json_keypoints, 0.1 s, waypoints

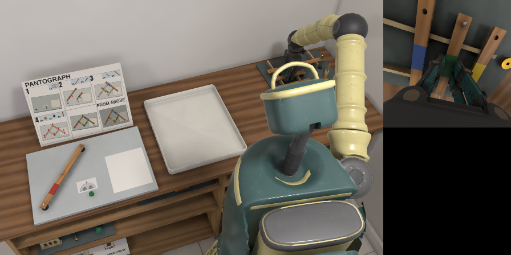R 880 -349 38, 0 0 -100, -98 -18 0, 21. Base. Camera -544 388 1497, 62 -11 -78, -16 -99 1
{"arm": {"points": [879.0, -349.3, 158.1, 899.5, -345.6, 38.2, 859.5, -353.0, 38.1]}, "base": [0.0, 0.0, 0.000]}

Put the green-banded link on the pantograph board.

{"arm": {"points": [878.4, -348.9, 173.6, 894.0, -346.5, 53.7, 864.2, -351.6, 53.5]}, "base": [0.0, 0.0, -0.001]}
